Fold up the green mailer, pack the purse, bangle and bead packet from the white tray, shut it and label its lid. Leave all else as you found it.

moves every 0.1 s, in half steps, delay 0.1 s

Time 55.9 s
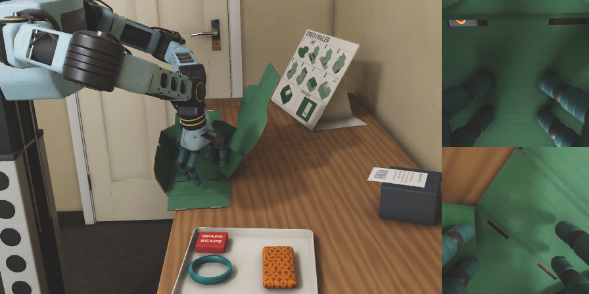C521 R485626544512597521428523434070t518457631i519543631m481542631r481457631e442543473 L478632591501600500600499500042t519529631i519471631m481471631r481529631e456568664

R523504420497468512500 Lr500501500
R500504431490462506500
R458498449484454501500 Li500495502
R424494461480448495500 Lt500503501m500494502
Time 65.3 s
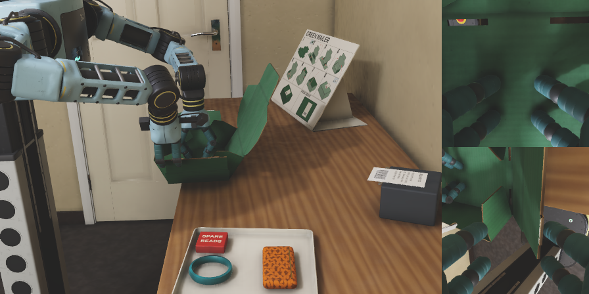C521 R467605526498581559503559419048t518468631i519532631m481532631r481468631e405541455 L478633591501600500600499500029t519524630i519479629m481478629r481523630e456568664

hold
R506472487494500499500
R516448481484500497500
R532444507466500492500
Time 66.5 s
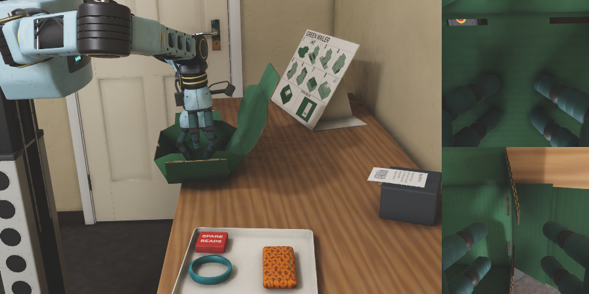C521 R486608548509600502503501400048t518468631i519532631m481532631r481468631e447531480 L478632591501600500600499500029t519524630i519479629m481478629r481523630e456568664

R501572503
R500550500
R500524500500500500500
hold
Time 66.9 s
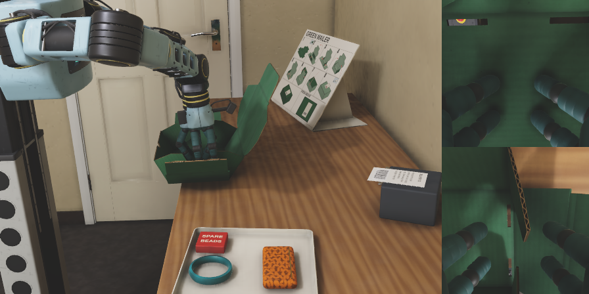C521 R487618549511599500503500400048t518468631i519532631m481532631r481468631e451535485 L478632591501600500600499500029t519524630i519479629m481478629r481523630e456568664

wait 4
R500500500
hold
hold
Rt500508501i500496501m500493500r500506500
Rt500506502i500491499
Rt500507502r500506500
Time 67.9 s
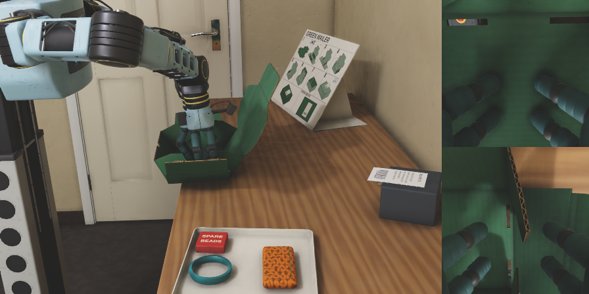C521 R486619549511599500503500400046t518470631i519531631m481531631r481469631e451535485 L478632591501600500600499500029t519524630i519479629m481478629r481523630e456568664

Rt500508500i500491498m500496500r500505500
Rt500510499i500491498r500503500
Rt500510499i500491498
Rt500509499i500491497
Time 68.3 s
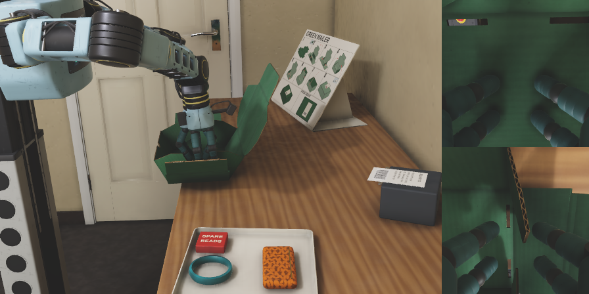C521 R486619549511599500503500400025t518480632i519521629m481525631r481475631e451535485 L478632591501600500600499500029t519524630i519479629m481478629r481523630e456568664

Rt500509499i500492497
Rt500507499i500492497
Ri500492497
Ri500493497
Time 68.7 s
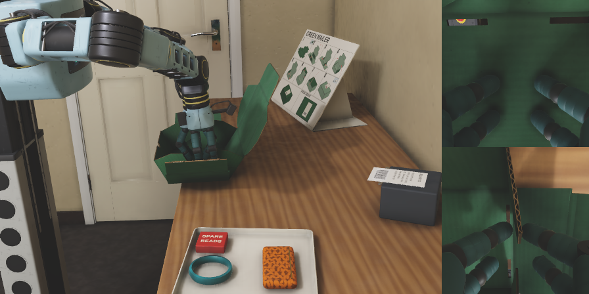C521 R486619549511599500503500400004t518491631i519512626m481524631r481476631e451535485 L478632591501600500600499500029t519524630i519479629m481478629r481523630e456568664

Rt500502499i500493497
Rt501503498i500492496
R497502501t501504498
R488508501t501506497
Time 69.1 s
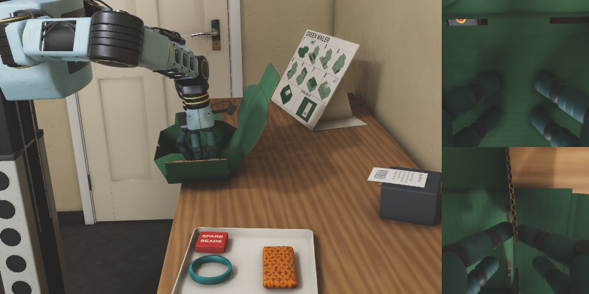C521 R486619549510599500503500400000t518492631i519508625m481524631r481476631e451535485 L478632591501600500600499500029t519524630i519479629m481478629r481523630e456568664

R477514502t500507498
R470520503t500508497
R469524505
R471528506
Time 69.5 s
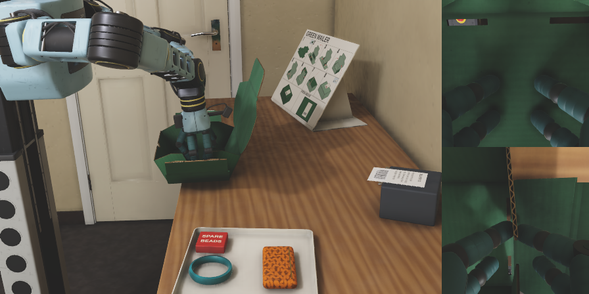C521 R483621549511599500503500400000t519493631i519508625m481524631r481476631e451536484 L478632591501600500600499500029t519524630i519479629m481478629r481523630e456568664

R475528506
R483522503
hold
hold
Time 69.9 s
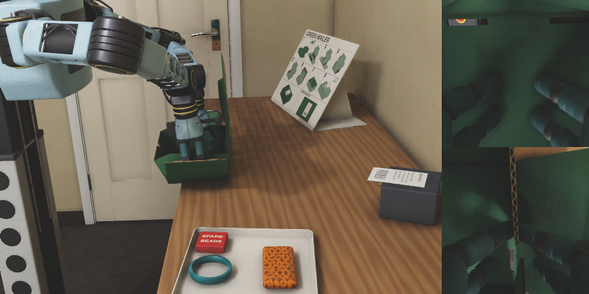C521 R479625550511599500503500400000t519494630i519508625m481524631r481476631e451538484 L478632591501600500600499500029t519524630i519479629m481478629r481523630e456568664

hold
hold
Rt499499500m500496501r500503501
Rt498499500m500491498
Rt497499500m500491498r500503501
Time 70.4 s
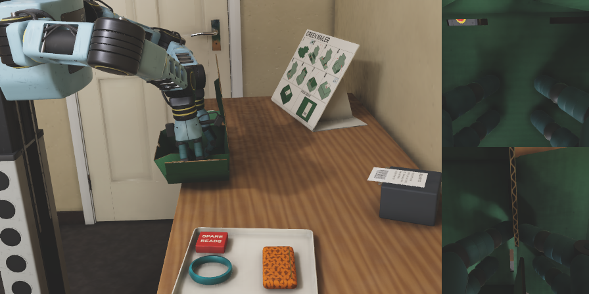C521 R479626550511599500503500400000t519493630i519508625m481524631r481476631e451539484 L478632591501600500600499500029t519524630i519479629m481478629r481523630e456568664

Rt498502500m500491498r500504501
Rt499505499m500491497r500505500
Rt501508499m500492497r500506500
Rt502510497m500492497r500506499
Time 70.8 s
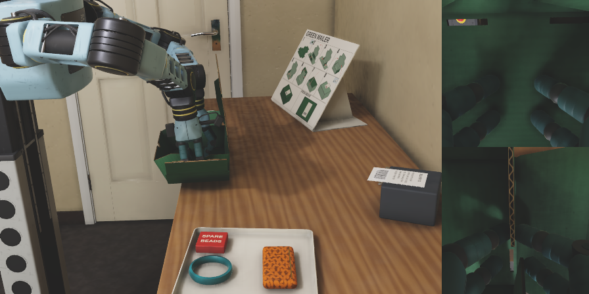C521 R479626550511599500503500400000t517491631i519506625m481513629r481481632e451539484 L478632591501600500600499500029t519524630i519479629m481478629r481523630e456568664

Rt504510496m500492496r500506499
hold
hold
hold
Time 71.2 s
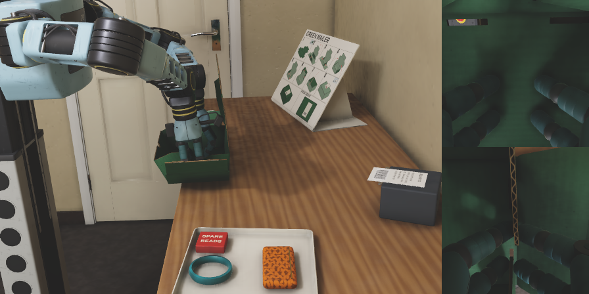C521 R478626550510599500503500400000t520494631i519508625m481505626r481487631e451539484 L478632591501600500600499500029t519524630i519479629m481478629r481523630e456568664

Rt497499499i500494497m500492496r500509497
Rt496498498
Rt496497498m500493496r500508497
Rt497501497
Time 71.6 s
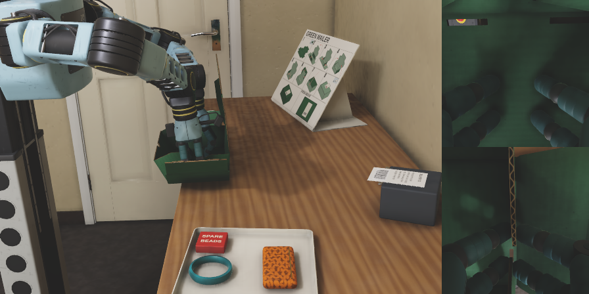C521 R479626550511599500503500400000t517491631i519507624m481503625r481488631e451539484 L478632591501600500600499500029t519524630i519479629m481478629r481523630e456568664

Rt499504498
Rt502508499
hold
hold
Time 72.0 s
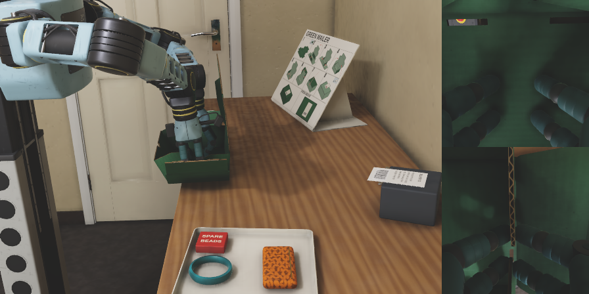C521 R479626550510599500503500400000t517492630i519507624m481503625r481488631e451539484 L478632591501600500600499500029t519524630i519479629m481478629r481523630e456568664

Rt503502500i500495497
Rt504502500i500494497
Rt504503500
Rt503505499i500494497
Rt500507497
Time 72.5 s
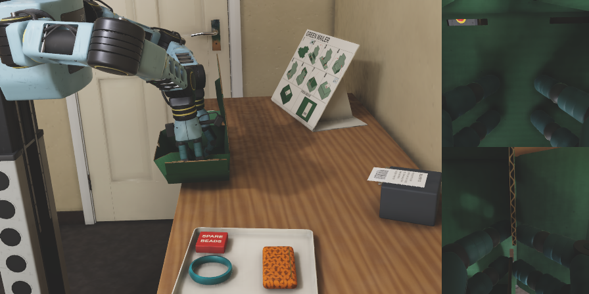C521 R479626550511599500503500400000t521492632i519507624m481503625r481488631e451539484 L478632591501600500600499500029t519524630i519479629m481478629r481523630e456568664

R501502503t497508496i500494497
R502508505491500500500
R504516511483502498500
R504520515483502498500
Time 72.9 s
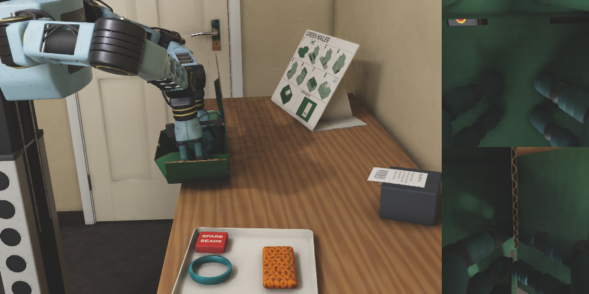C521 R479626550511599498503498400000t519493631i519508625m481503625r481488631e452539485 L478632591501600500600499500029t519524630i519479629m481478629r481523630e456568664

R504524520t499499500i500494497
R502524519
R502524519t500498500
R500520518499500502500t501501500i500495498
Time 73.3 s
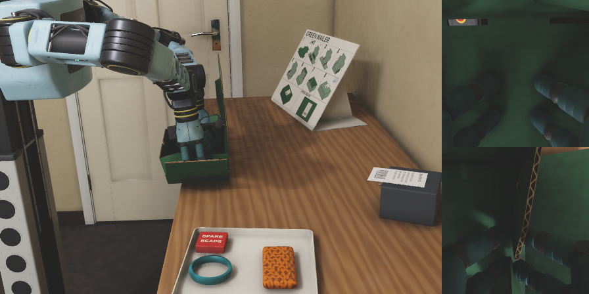C521 R479629553512599492502492400000t518491631i519507624m481504625r481488631e455540492 L478632591501600500600499500030t519524630i519479629m481478629r481523630e456568664

R501520516498500504500t501504499
R504524511498500517500t501507498
R505528507499500530500
R505526504499500529500t499503499r500503499
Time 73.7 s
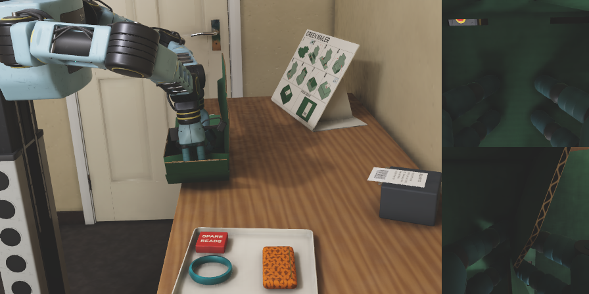C521 R480632555506599492502492400000t519492631i519507624m481505625r481490630e457542495 L478632591501600500600499500030t519525630i519479629m481478629r481523630e456568664

Rt498504499
R501522498498500508500t497502500i500495498
R501522498t496501501m500493496
Rt496500502
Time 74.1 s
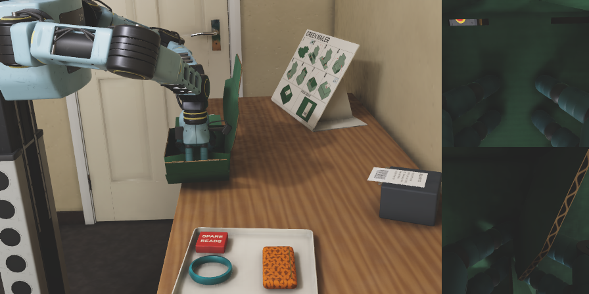C521 R480632556499600492504492400000t519494630i519510625m481506625r481490630e457544496 L478632591501600500600499500030t519525630i519479629m481479629r481524630e456568664

Rt496499503r500502500
L498512504t500504501m500493502r500505501
Rt501497501i500495498 L495480502502498496500t500505501i500492502m500492502r500506501
Rt501496501 L493442501502500492500t500506501i500490502m500490502r500507501
Rt501497501 L491402505502512487500t500504501i500492501m500492501r500506501
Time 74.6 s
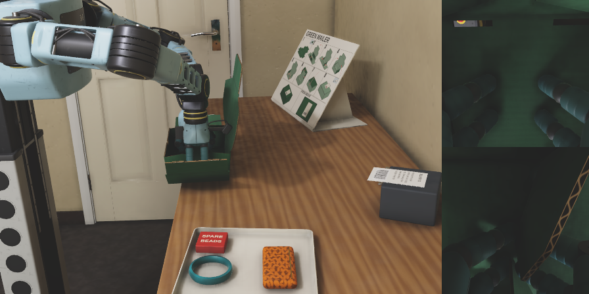C521 R480632556499600492504492400000t518496630i519511625m481507625r481490630e457544496 L477631592502600500600498501039t519529631i519474631m481474631r481527631e456568664

Rr500501500 L489384513502530487500
L486390524500548491500r500502500
L484406537496560494500i500499500
L484428548490566497500
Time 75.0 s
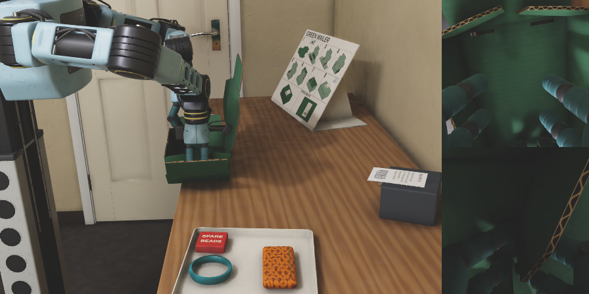C521 R480632556498600492504492400000t518495629i519511625m481506625r481490630e457544497 L475612594510599499598490482047t519532631i519468631m481468631r481532631e457560669

L484446557487568500500
L484458561484568501500
L481464562484568501500
L481464562482566500500
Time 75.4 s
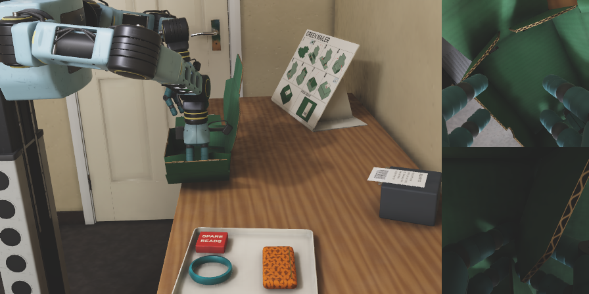C521 R480632556498600492504492400000t519495629i519511625m481506625r481490630e457544497 L472602604508599486582486445048t519532631i519468631m481468631r481532631e450554683

L483470563482564500500
L485484564483562494500
L488498565484560488500
L490508566483556481500
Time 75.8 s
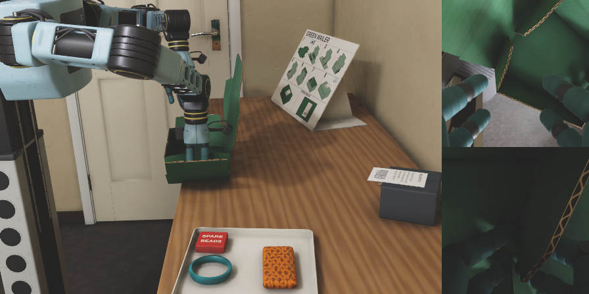C521 R480632556498600492504492400000t519495629i519511625m481507625r481490629e457544496 L469597615502596473555477420048t519532631i519468631m481468631r481532631e437550696

L489510568481554480500
L487514572481554480500
L487522578478552481500
L486538589473542482500
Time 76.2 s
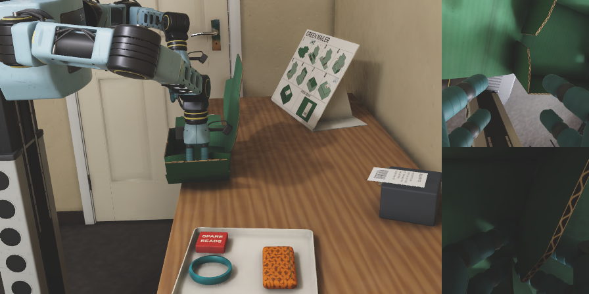C521 R480632556498600492504492400000t519495629i519511625m481507625r481490629e457544496 L467599626503593463526463411048t519532631i519468631m481468631r481532631e419545706

L485554599469530485500
L486568607467516491500
L486578607465508494500
L486590598466502497500
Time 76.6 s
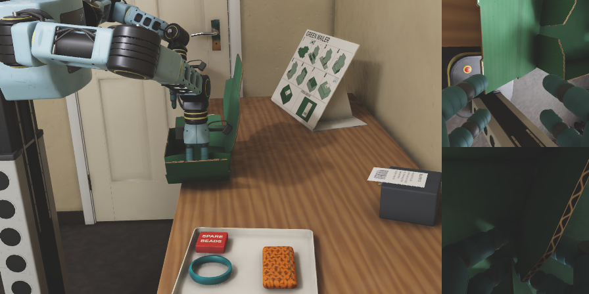C521 R480632556498600492504492400000t519496629i519511625m481506625r481490629e457544497 L463608645502582443504443418048t519532631i519468631m481468631r481532631e401537709

L487596582470500497500
L491600547479500497500
L496592507
L501564465494502499500
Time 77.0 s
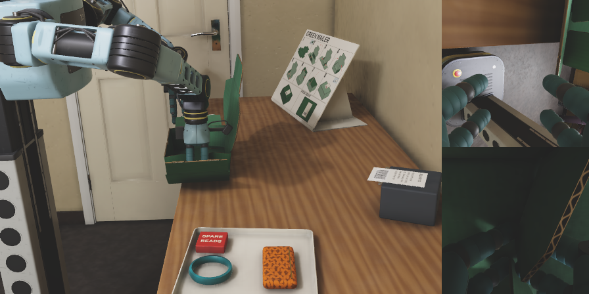C521 R480632556498600492503492400000t519496629i519511625m481506625r481490629e457544496 L461625657503571430503429429048t519532631i519468631m481468631r481532631e400538709

L504528442
L509488435495500497500
L515460438494500495500
L516446443491500496500
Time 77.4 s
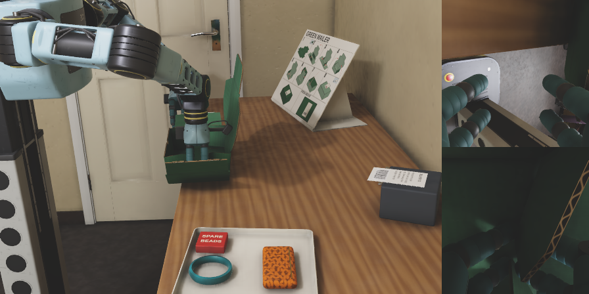C521 R480632556498600492504492400000t519496629i519511625m481506625r481490629e457544496 L462629648503569427502427431047t519532631i519468631m481468631r481532631e405543709

L518442444489500495500
L524446443490500493500
L527450440491500491500
L531458437492500489500
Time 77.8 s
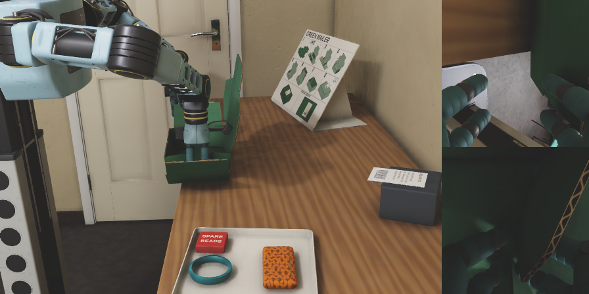C521 R480632556498600492504492400000t519496629i519511625m481506625r481490629e457544497 L465619638505564424499423436047t519532631i519468631m481468631r481532631e405542709

L532464435495500488500t500501500
L531470433497500488500t500501499
L526476433500500487500
L518484431500500487500
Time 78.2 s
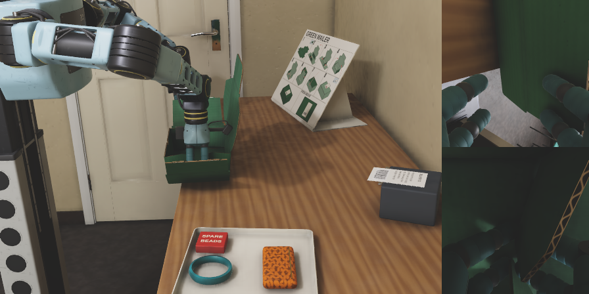C521 R480632556498600492504492400000t519496629i519511625m481506625r481490629e457544497 L470613627510562422493422438047t519531631i519468631m481468631r481532631e408544708

L513492433501500489500e532514493
L507498435504500493500e536514491
L505502440510498498500t500500501e538512490
L501510443521496502500
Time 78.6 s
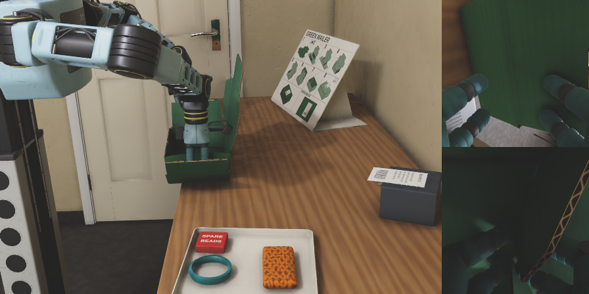C521 R480632556498600492504492400000t519496629i519511625m481506625r481490629e457544497 L472611616513562423488423437048t519532630i519468631m481468631r481531631e414547707

L501516447532494502500r500502501
L500524453544492501500r500504501
L504530464548490501500r500505501
L507538477548490501500
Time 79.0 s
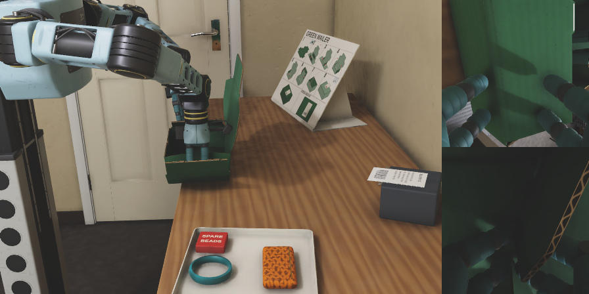C521 R480632556498600492504492400000t519496629i519511625m481506625r481490629e457544497 L471614607514576437491437423048t519532631i519468631m481468631r481530631e423549704

L508542488542490500500r500503501
L507532495529494501500
hold
hold
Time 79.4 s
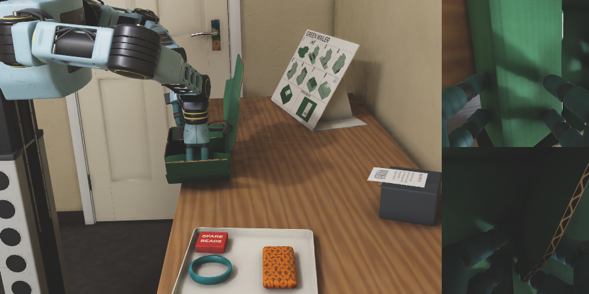C521 R480632556498600492504492400000t519496629i519512625m481506625r481490629e457544497 L472620606517588455495455411048t519532631i519468631m481468631r481535632e433553698

Lr500498500
hold
R499518497498500504500t500498501i500496498m500495497 L504506502504498502500t500495500i500505500m500505500r500500499
R501510498499500497500t500499500i500499499m500499499r500501500 L504510502509498504500
R502502501500500491500i500501500m500501500r500499500 L505516503514498507500t500494500i500505500m500501500
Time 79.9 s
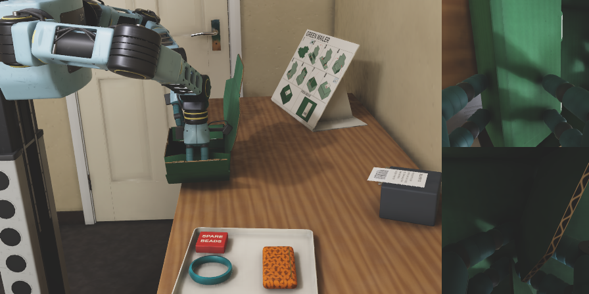C521 R480632556498600492504492400000t519496629i519512626m481507625r481490629e457544497 L472621606517588457496457410044t519530631i519469631m481469631r481536631e434553697

R501494503499500488500t500496500i500503500m500503500r500496500 L504518502517498506500t500499500i500501500m500501500
R497490505499500488500t500493500i500505501m500505501r500493501 L503520504518496504500t500494498i500508498m500509498r500490499
R494490508500500491500t500476501i500524504m500524504r500477501 L500518504519496502500
R492494512501500494500t500477502i500524505m500525505r500480502 L497516505521496502500t500493498i500509498m500509498
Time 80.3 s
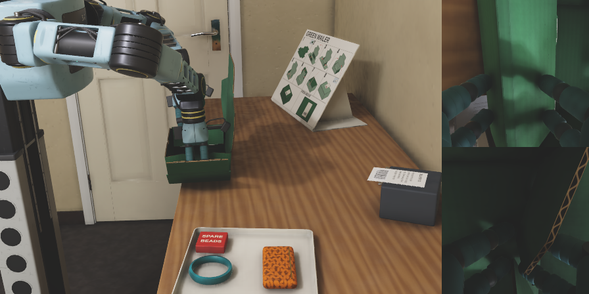C521 R481631557505600492503491400011t519490629i519516626m481512626r481486629e457543496 L473623606515593465498465406037t518527631i519473631m481473631r481533630e438554695

R495498511 L497514505523496502500i500506499m500506499
R497500510i500510502m500511502 L497514505523496502500i500503500m500503500e534498472
R498500508t500497500r500498500 L497510505521498502500i500503500m500503500r500496500e530496475
R498500508i500503500 L499508506520498501500t500493499i500506499m500506499r500494499e525500476
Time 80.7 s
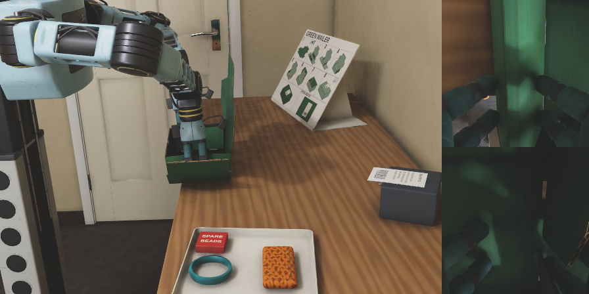C521 R480631559507599492503492400053t519469631i519539631m481535631r481469631e458542497 L473625607515596478500477403029t518523630i519478630m481478630r481528630e442555691

R496500507 L498506508520498501500t500493499i500507498m500507498r500493499
R498500508m500501500 L498506508519496502500t500493499i500508498m500508498r500492499
R498500508 L498504508514498503500t500493499i500509498m500509498r500491498
R498500508 L497502505510498503500t500492499i500509498m500509498r500490498
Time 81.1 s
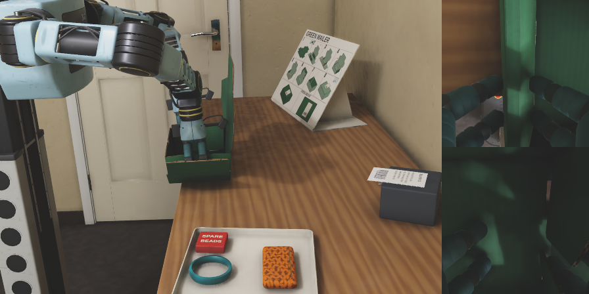C521 R480631560507599492503492400057t519468631i519541631m481537631r481468631e458542498 L473626608515598489502488401019t518518629i519483629m481483629r481521629e446555687

R496506507499500502500 L497500505t500492498i500510497m500510497r500491497
R496512507 L496498503t500491498i500511497m500511497r500490497
R497518505500500504500 L497496501t500491497i500513496m500512496r500490497
R498522504500500504500r500497501 L497492501t500490497i500513495m500513495r500489496
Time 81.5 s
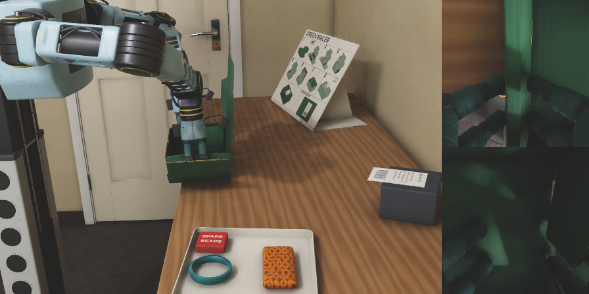C521 R480631562506599492503492400057t519468631i519541631m481537631r481471630e459543500 L473626609514599492502491400014t518516629i519485629m481485629r481518629e447555686

R498520499498500504500r500495502 L500490500t500489496i500514494m500514494r500487495
Ri500495500m500495500r500495502 L500488500t500488496i500515494m500515494r500486495
L500486500t500488495i500517492m500516492r500486494
Ri500495500 L500486500t500488495i500518492m500517492r500485494
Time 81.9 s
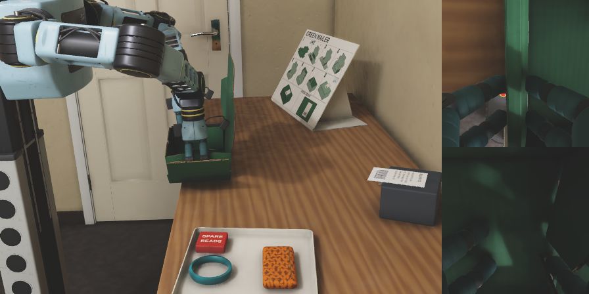C521 R480632563504600493503493400054t519470630i519540631m481536631r481474629e459544500 L473625609514599492502491400012t518514629i519486629m481486629r481515629e447555686

Ri500495500 Li500518491m500518491r500485493
Ri500495500 Lt500489495i500519490m500518491
R498522495t500500501i500498500m500497500r500499502 Lt500490496m500518491r500487494
Rt500506500i500489499m500488498r500508500 Lt500490495i500518490m500518490r500488493
